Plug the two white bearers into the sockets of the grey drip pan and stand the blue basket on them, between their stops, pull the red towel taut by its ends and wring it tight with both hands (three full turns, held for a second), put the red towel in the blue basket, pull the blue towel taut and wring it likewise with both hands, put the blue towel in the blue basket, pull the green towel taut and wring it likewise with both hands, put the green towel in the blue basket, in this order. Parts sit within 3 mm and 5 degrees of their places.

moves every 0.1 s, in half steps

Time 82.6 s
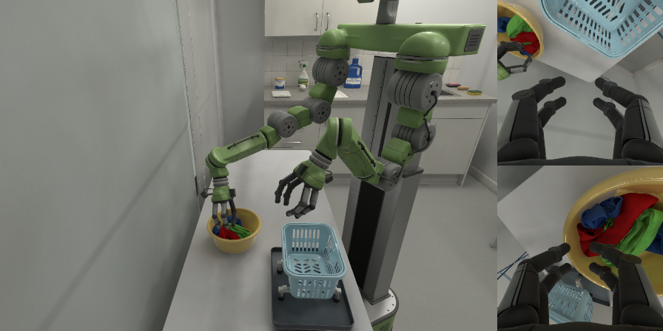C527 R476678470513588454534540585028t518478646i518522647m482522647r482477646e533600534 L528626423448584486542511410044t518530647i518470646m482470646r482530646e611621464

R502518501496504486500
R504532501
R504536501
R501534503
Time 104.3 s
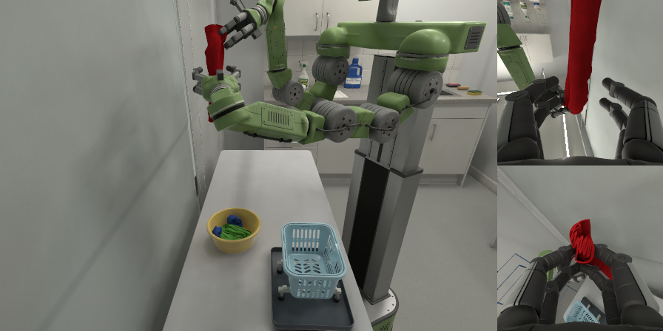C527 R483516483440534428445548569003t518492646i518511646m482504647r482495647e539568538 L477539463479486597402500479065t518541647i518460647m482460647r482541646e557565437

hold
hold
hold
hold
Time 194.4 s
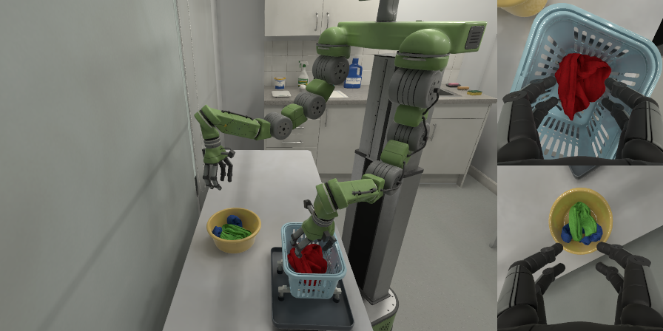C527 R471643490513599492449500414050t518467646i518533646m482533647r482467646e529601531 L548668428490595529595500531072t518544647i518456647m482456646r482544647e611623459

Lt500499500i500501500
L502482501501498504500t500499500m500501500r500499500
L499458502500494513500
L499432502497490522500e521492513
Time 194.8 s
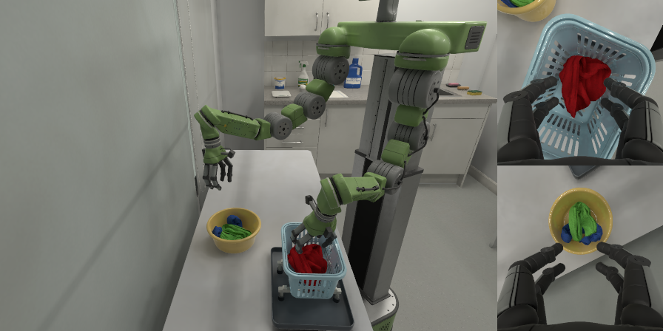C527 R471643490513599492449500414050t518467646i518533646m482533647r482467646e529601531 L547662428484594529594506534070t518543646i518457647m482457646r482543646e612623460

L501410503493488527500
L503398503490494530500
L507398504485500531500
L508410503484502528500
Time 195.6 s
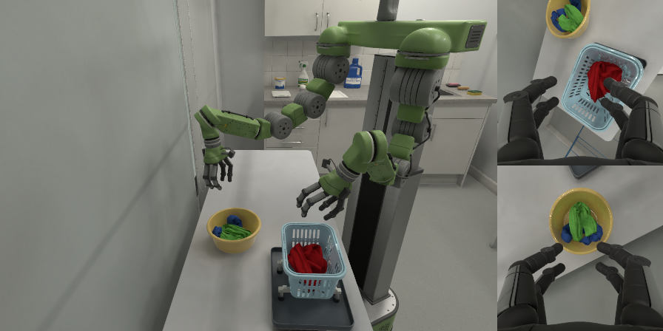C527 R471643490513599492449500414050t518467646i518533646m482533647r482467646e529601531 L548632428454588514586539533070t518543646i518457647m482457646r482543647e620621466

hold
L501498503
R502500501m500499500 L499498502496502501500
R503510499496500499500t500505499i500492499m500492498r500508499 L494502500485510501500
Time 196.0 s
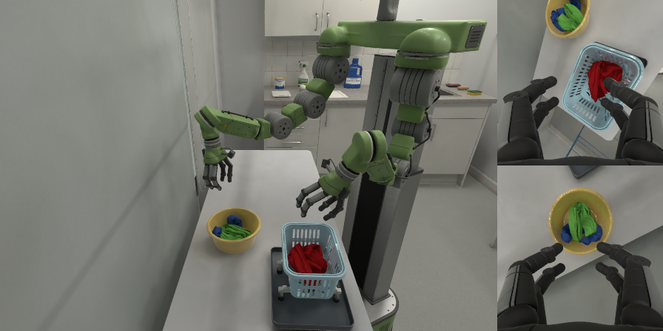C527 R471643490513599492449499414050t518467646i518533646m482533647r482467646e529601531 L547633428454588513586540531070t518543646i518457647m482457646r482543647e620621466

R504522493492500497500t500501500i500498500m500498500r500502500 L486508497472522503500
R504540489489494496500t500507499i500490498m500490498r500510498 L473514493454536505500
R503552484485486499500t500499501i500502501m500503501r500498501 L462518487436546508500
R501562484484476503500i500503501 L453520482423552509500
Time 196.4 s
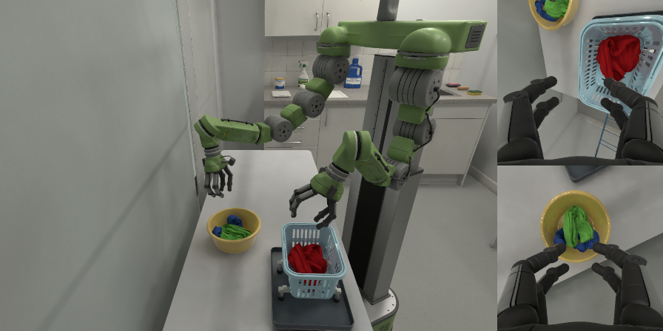C527 R472653486515598484456493411041t518471646i518527646m482528646r482472646e529604532 L540636425452587492587547489070t518543646i518457647m482457646r482543647e621624468

R501566484484466509500m500505501r500495501 L450522479416554511500
R501568484485458514500 L451520481416552511500
R500568481484454516500 L455518484418548512500
R498564482485452520500 L462518493420544513500
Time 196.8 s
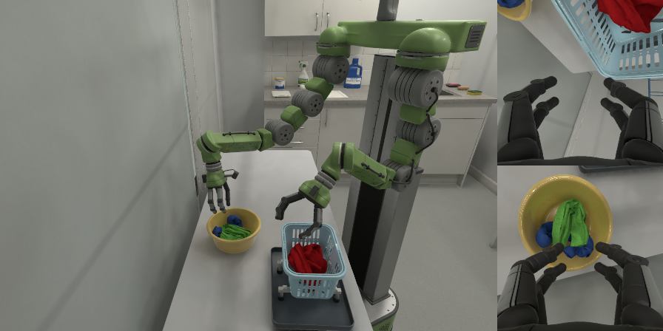C527 R471666483513597479482481403046t518469647i518531647m482531647r482469647e531608533 L531640420440573467572532439070t518543646i518457647m482457646r482543647e629629474

R497558484488454521500 L468516502421542513500
R499544489492464518500 L476516515422542511500
R500528494494476513500 L486516527422540511500
R501514498497488508500 L496516541418542510500
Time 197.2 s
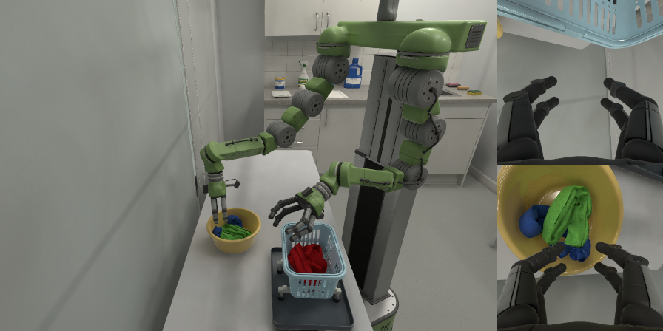C527 R470676480508597475511474404046t518469647i518531647m482531647r482469647e533611533 L524642422423544454548493412070t518543646i518457647m482457646r482543647e643631480

L503514554416544505500
L505512559416540499500
L503506554422534494500
R502498501 L500504538439526492500
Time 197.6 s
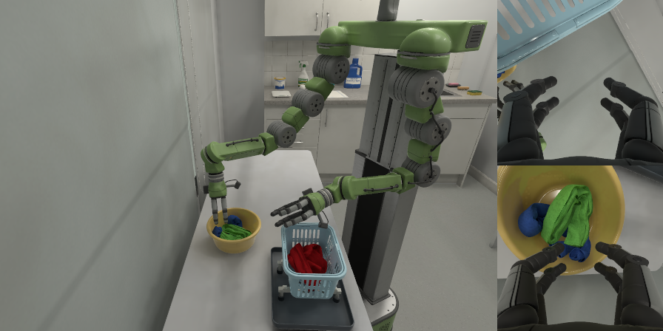C527 R470676480507597475512474404046t518469647i518531647m482531647r482469647e533611533 L524644434409517461520436425070t518543646i518457647m482457646r482543647e654629482

L499502523460516493500
L501502511480506497500
hold
L501498503
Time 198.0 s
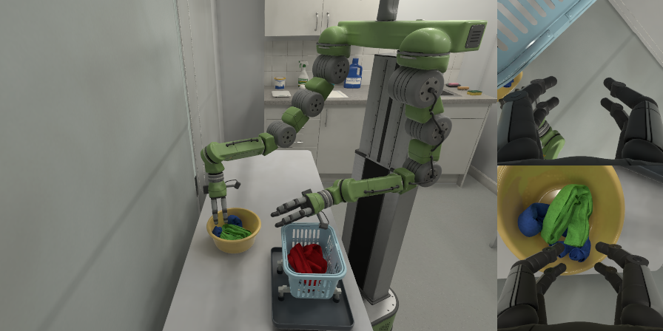C527 R470676480507597475512474404046t518469647i518531647m482531647r482469647e533611533 L523644436408514463515426434070t518543646i518457647m482457646r482543647e655629481

L501498503500500500500
hold
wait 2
L500500500
L498500499
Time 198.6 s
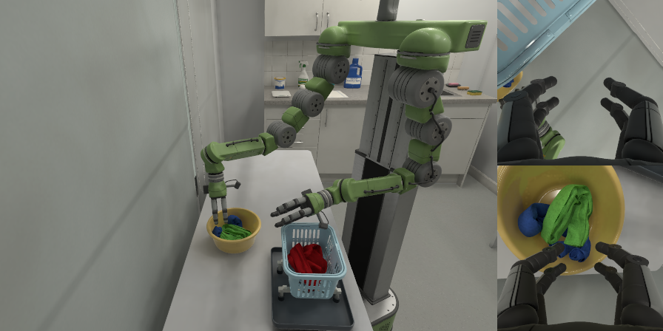C527 R470676480507597475512474404046t518469647i518531647m482531647r482469647e533611533 L523644436408514463515426434070t518543646i518457647m482457646r482543647e655629481

R500498500
hold
R502498501
hold
R500506500497496501500
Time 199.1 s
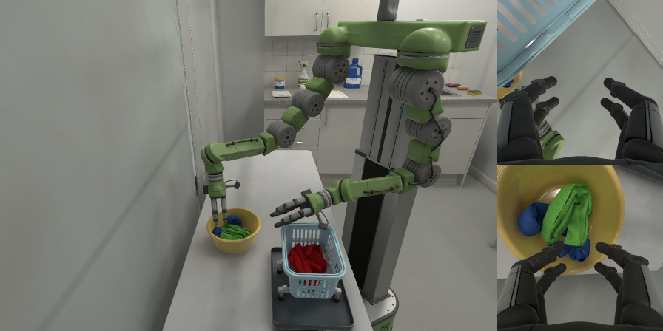C527 R470676479507597475512474404046t518469647i518531647m482531647r482469647e533611533 L523644436408514463515426434070t518543646i518457647m482457646r482543647e655629481

R497520497495490502500
R498534495495488502500
R500538494495488502500
R504540493495490502500
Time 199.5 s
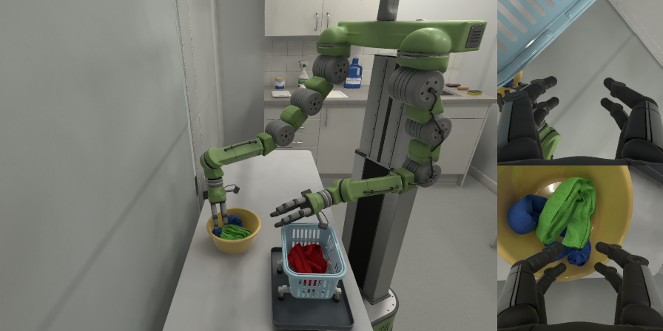C527 R470683478508596473520472406046t518469647i518531647m482531647r482469647e531609532 L523644436408514463515426434070t518543646i518457647m482457646r482543647e655629481

R503534492
R504532495e490490492
R503526497e488490492
R505520498e490490492
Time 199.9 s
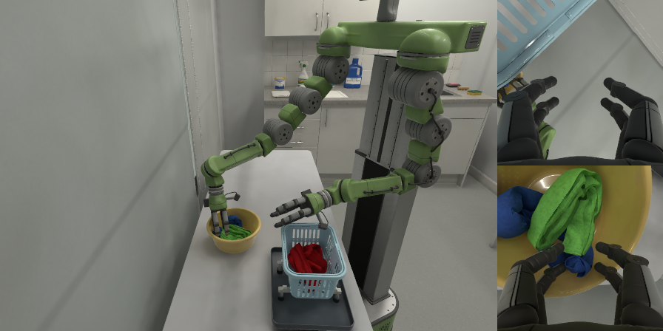C527 R470690477508596471523470407046t518469647i518531647m482531647r482469647e529607531 L523644436408514463515426434070t518543646i518457647m482457646r482543647e655629481

R501512496e490486492
R503506499
hold
hold
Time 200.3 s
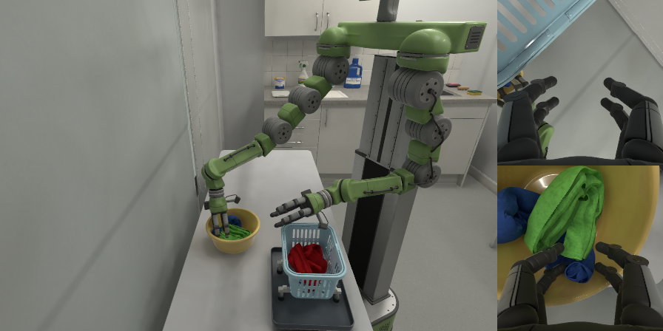C527 R470692476508596471523470407046t518469647i518531647m482531647r482469647e528606530 L523644436408514463515426434070t518543646i518457647m482457646r482543647e655630481

hold
hold
hold
hold
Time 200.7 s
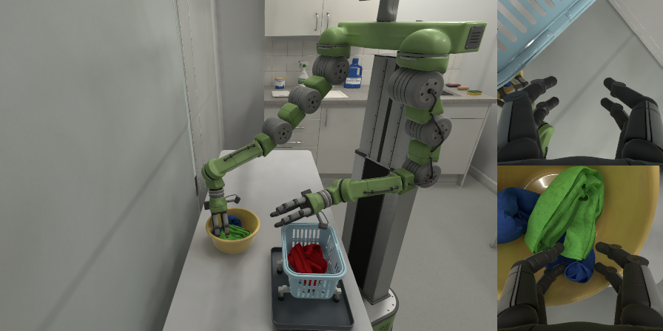C527 R470692476508596471523470407046t518469647i518531647m482531647r482469647e529606530 L523644436408514463515426434070t518543646i518457647m482457646r482543647e655629481

hold
hold
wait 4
R502498501t500501500i500499500m500499500
R503498499t500505500i500495500m500495500r500505500
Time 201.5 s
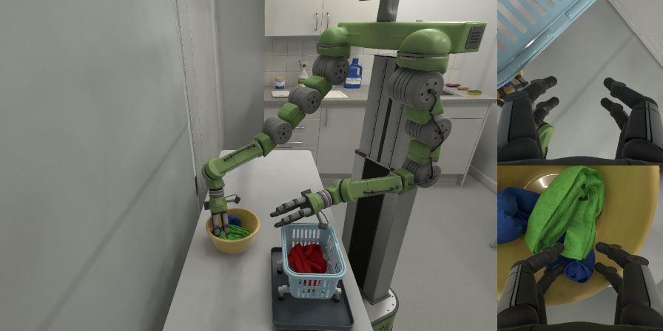C527 R470692476508596471522470407046t518469647i518531647m482531647r482469647e528606530 L523644436408514463515426434070t518543646i518457647m482457646r482543647e655629481

R503498497
R503498497t500506500i500495500m500495500r500505500
R503496497t500506500i500495500m500495500r500505500
Rt500506500i500495500m500495500r500505500
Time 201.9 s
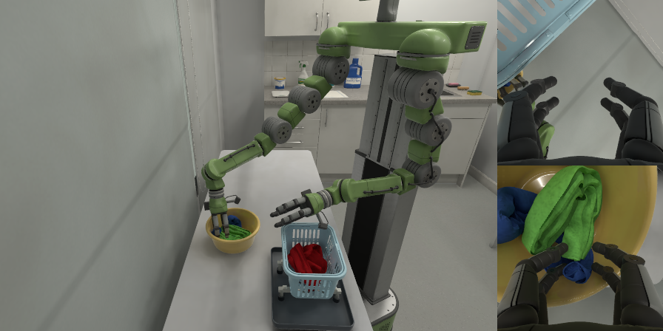C527 R470692475508596471522470407034t518476647i518526647m482525647r482474647e528605529 L523644436408514463515426434070t518543646i518457647m482457646r482543647e655629481

Rt500506500i500495500m500495500r500505500
Rt500506500i500495500m500495500r500505500
Rt500506500i500495500m500495500r500505500
Rt500506500i500495500m500495500r500505500
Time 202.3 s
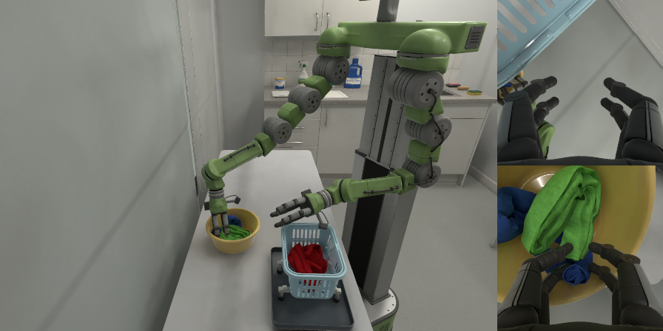C527 R470692475508596471523470407020t518484647i518520647m482520647r482480647e528605529 L523644436408514463515426434070t518543646i518457647m482457646r482543647e655629481

Rt500506500i500495500m500495500r500505500
Rt500505500i500495500m500495500r500505500
Rt500505500i500495500m500495500r500505500
Rt500506500i500495500m500495500r500505500
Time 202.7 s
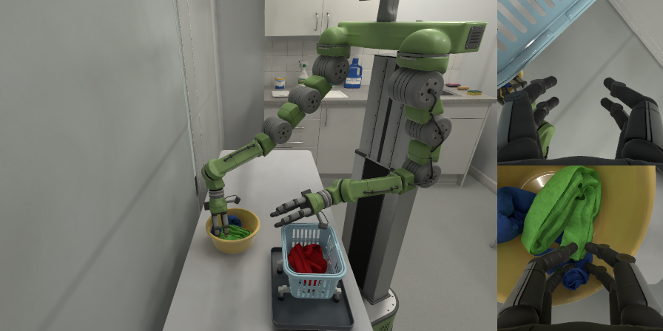C527 R470692475508596471522470407010t518490647i518515647m482515647r482485647e528605529 L523644436408514463515426434070t518543646i518457647m482457646r482543647e655629481

Rt500505500i500495500m500495500r500505500
Rt500506500i500495500m500495500r500505500
Rt500506500i500495500m500495500r500505500
R502488501i500494500m500494500r500505500
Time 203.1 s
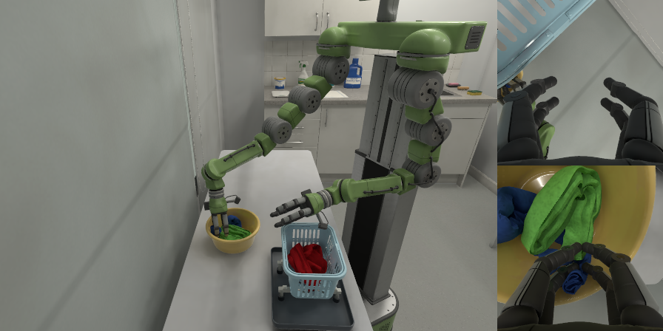C527 R470692475508596471522470407000t518496647i518510647m482509647r482491647e528605529 L523644436408514463515426434070t518543646i518457647m482457646r482543647e655629481

R502474501i500493499m500494500r500505500
R504456501i500492499m500494500r500506500
R503440503i500491498m500492499r500507499
R505424504t500504498i500493498m500494498
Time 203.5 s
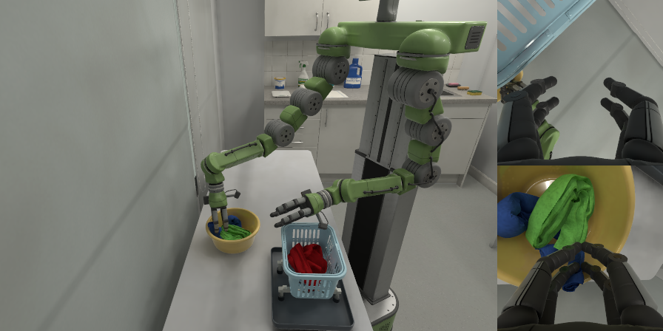C527 R470685475507596471522470407000t519496648i518509649m482508649r482492649e532609531 L523644436408514463515426434070t518543646i518457647m482457646r482543647e655629481

R508414507t500514493i500481490m500481490r500518490
R516412510t500526484i500464476m500463475r500536476
R519414513t500537472i500451457m500450456r500549457
R521424513t500539469i500449452m500448451r500552452
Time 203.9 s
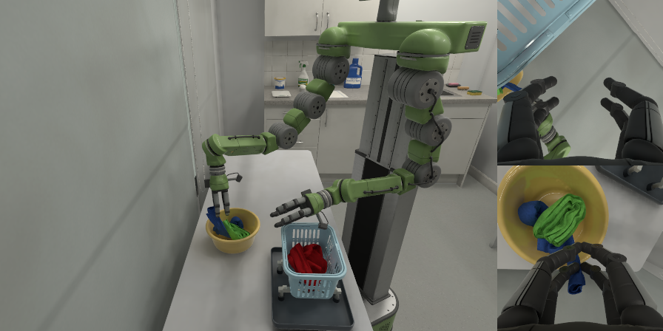C527 R473665477507596471522470407000t519498647i518507648m482507648r482492648e535613534 L523644436408514463515426434070t518543646i518457647m482457646r482543647e655630481

R521436513t500538469
R517454512
R512470508
R507486504t500537470
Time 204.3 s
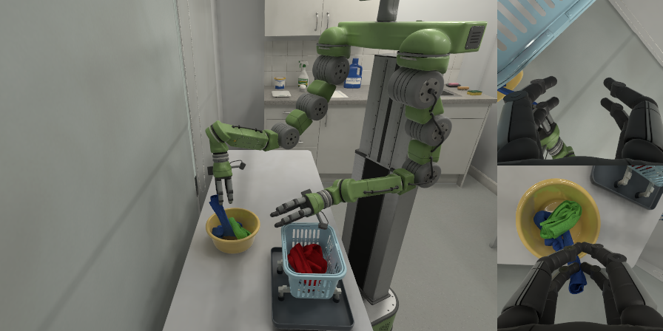C527 R476655479507596471522470407000t519499647i518507648m482507648r482492648e537613535 L523644436408514463515426434070t518543646i518457647m482457646r482543647e655630481

hold
R502498501
hold
hold
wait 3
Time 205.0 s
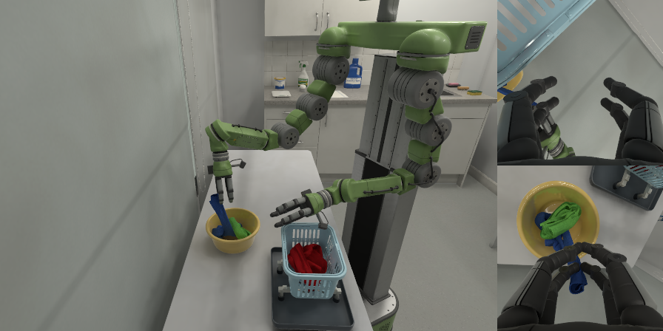C527 R476655479508596471522470407000t519499647i518507648m482507648r482492648e537613535 L523644436408514463515426434070t518543646i518457647m482457646r482543647e655630481

hold
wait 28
R502490501499510497500 L496498499486502493500t500503500i500498500m500497500r500503500
R502482501496522492500 L489498496467502485500
R501472498494536487500 L483496494443504476500t500502500r500502500
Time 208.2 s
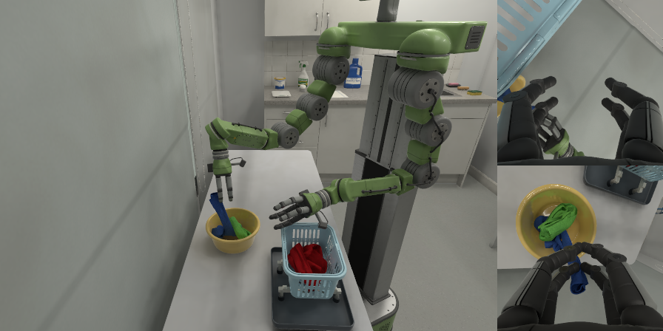C527 R476652479508595469511468406000t519499647i518507648m482507648r482492648e536613535 L521644435409515462508416447074t518545646i518456647m482455646r482545647e653630481

R501462498491550482500 L477494492421506471500
R503448499488566475500 L475494492406506466500i500499500
R504436499486580468500e495498513 L474492495401506462500
R504424499486586461500e494494513 L476492502400504459500
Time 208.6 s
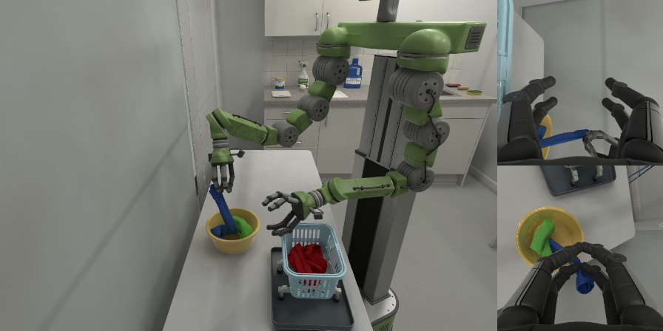C527 R476643478507591458465463414000t519499647i518507648m482507648r482492648e536612537 L516643434410512458485401504074t518545646i518455647m482455646r482545647e648632478

R504416499485588457500e492488512 L477490505399502461500
R504408499484586454500 L481482506398500465500
R504402499485584452500 L483472507397498469500
R504396499487580453500 L486466510395500472500
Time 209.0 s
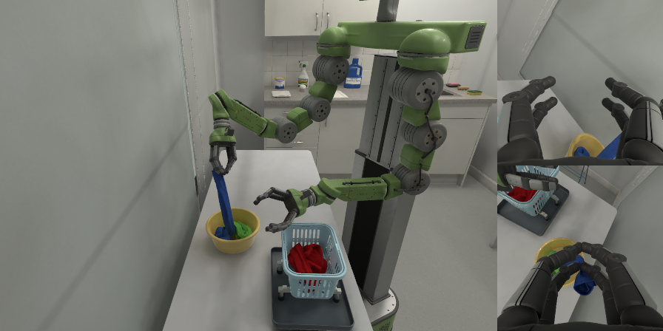C527 R477620477504582443409480465000t519499647i518507648m482506648r482492648e535609540 L511638435412499452461446574075t518545646i518455647m482455646r482545647e643633475

R506392502488576456500 L488468515396502471500
R506390502487572458500 L490474518397504469500
R504390501486566461500 L491480520397504469500
R504388501486560468500 L491488520397502467500
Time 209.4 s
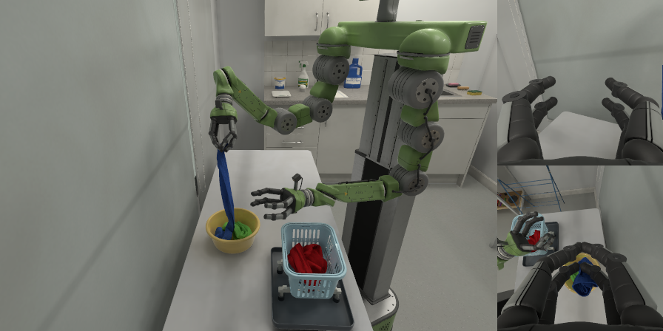C527 R477597477496576435401507515000t519499647i518507648m482506648r482492648e535600541 L508633439409486461459522588075t518545646i518455647m482455646r482545647e642634475

R503390503486556472500 L493492521397498467500
R503390503485552476500e493454496 L494496519397496467500
R504390501486548480500e494454494 L495498520397496467500
R504390501484542486500e494452494 L496496518397494469500
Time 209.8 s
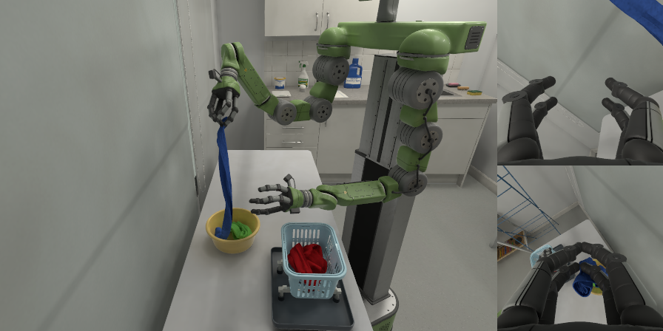C527 R477574477483571432416526548000t519499647i518507648m482506648r482492648e534589540 L507633443406483471471585543075t518545646i518455647m482455646r482545647e641635476

R506390502482538492500e498452495 L496496518396492471500
R505388504482534498500e503450497 L498494518397492473500
R507390504482530502500e510448497 L498494518396492475500
R509390505481526506500e506454496 L497492520396490477500
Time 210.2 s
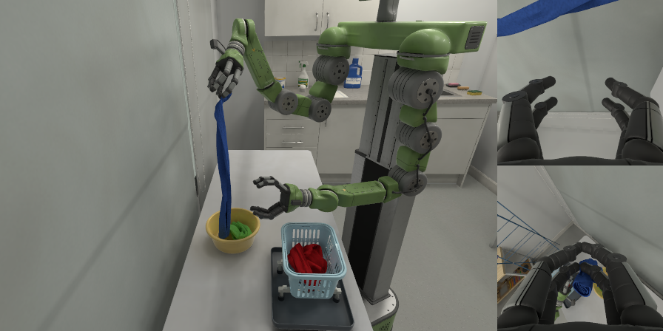C527 R477550478467562429430535562000t519499647i518507648m482506648r482492648e534578540 L506632447404482478490594468075t518545646i518455647m482455646r482545647e641635476

R511390506480524508500e508454496 L499492521395490479500e496498499
R514392509480522510500e511454498 L499494523395492481500e500502500
R515394512480520510500e506460496 L499494523394492483500
R518396515481518512500 L500494525394492483500
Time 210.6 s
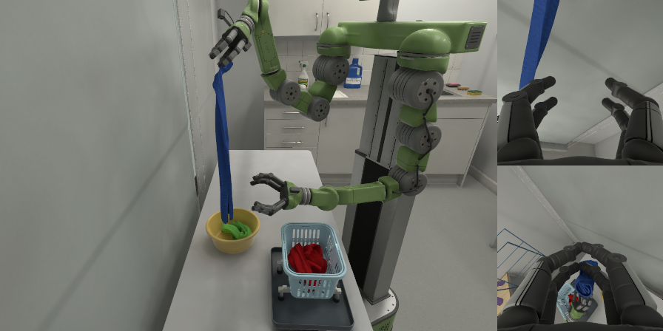C527 R479527480452548427438540567000t519499647i518507648m482506648r482492648e536568539 L505631451403482486504544410075t518545646i518455647m482455646r482545647e641635476

R518402515481516512500 L501496528393492484500
R518418515483514511500 L502500530393492486500
R517434512486510510500r500551453 L502504532393494486500
R514452509491506508500 L504510533393494486500
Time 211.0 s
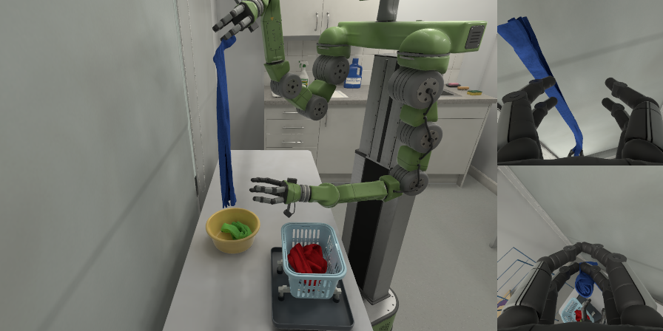C527 R482510482442536427441543569000t519499647i518507648m482506648r482492648e537562538 L505631458401485494511466407075t518545646i518455647m482455646r482545647e642634476

R508468507494504504500 L507516534393496486500
R505484504497502503500 L509518537393498486500
L509520537393500486500
L509524535394502489500
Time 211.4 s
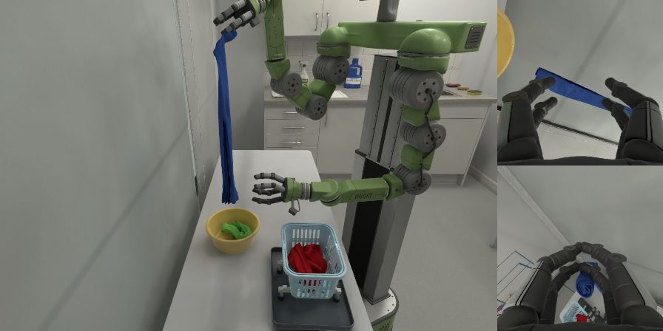C527 R482507483440534427441543569000t519499647i518507648m482506648r482492648e537560537 L506635464400492501506413451075t518545646i518455647m482455646r482545647e645633476

L510524533393504491500
Rm500449452 L509524530393504493500
L507524528392504495500
L506520525392508495500
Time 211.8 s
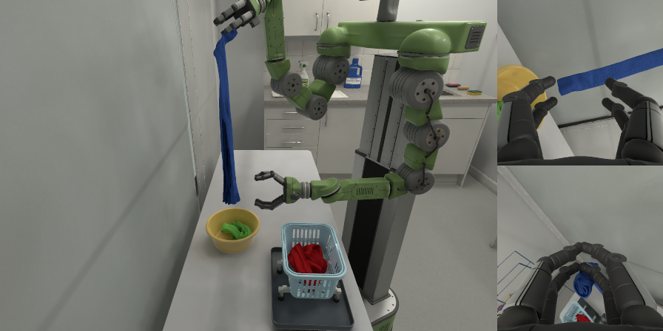C527 R482507483440534427441543569000t519499647i518507648m482506648r482492648e537560537 L507641472400502507500408539075t518545646i518455647m482455646r482545647e646632475

L507520522394510495500
L507520522393510497500
L507520522392512499500
L506518519397514498500
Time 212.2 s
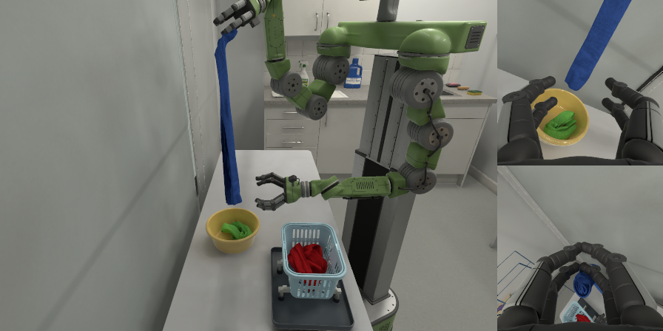C527 R482507483440534427441543569000t519499647i518507648m482506648r482492648e537560537 L509646476401511509505463593075t518545646i518455647m482455646r482545647e647631474

L507516517408514498500
L506512513429510499500
L505508510451508500500
L502502505477504500500
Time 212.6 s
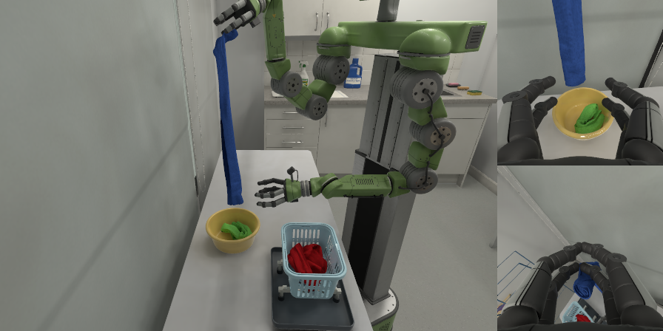C527 R482507483440534427441543569000t519499647i518507648m482506647r482492648e537560537 L509648478402516510511507599075t518545646i518455647m482455646r482545647e648630473

L501500503
L501500503500500500500
L502500501
hold
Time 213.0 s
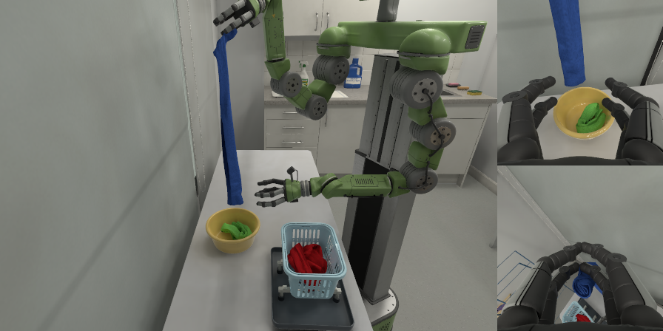C527 R482507483440534427441543568000t519499647i518507648m482506647r482492648e537560537 L509649479402517510512511599075t518545646i518455647m482455646r482545647e648630473

hold
hold
hold
hold
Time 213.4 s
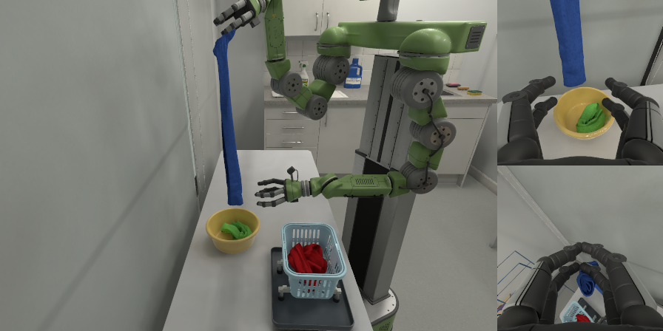C527 R482507483440534427441543569000t519499647i518507648m482506648r482492648e537560537 L510649479402516510512510599075t518545646i518455647m482455646r482545647e648630473

hold
hold
hold
hold
